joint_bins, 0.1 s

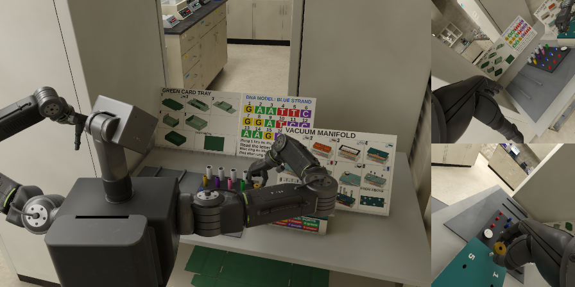R joints 78 77 -81 93 121 -69 -66, 468 -354 934, 0 1 -100, 27 96 1, 18, tips 12 24 104, 21 55 106, 5 53 105, -8 34 51, -17 30 49. L joints 145 68 -107 126 106 -76 35, 399 205 1173, 0 0 -100, -91 42 0, 81, tips 13 10 103, 18 -89 104, 3 -90 105, -11 -90 102, -24 -88 86. Torso joints 682. Base. Camera -674 -291 1780, 86 6 -50, 5 -100 -4

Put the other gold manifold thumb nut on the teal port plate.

128 128 128 128 128 128 128 9 128 128 128 128 128 128 128 128 128 128 128 128 128 128 128 128 128 128 128 128 128 128 255 128 128 128 128 128 128 128 128 128 128 128 128 128 128 128 128 128 128 128
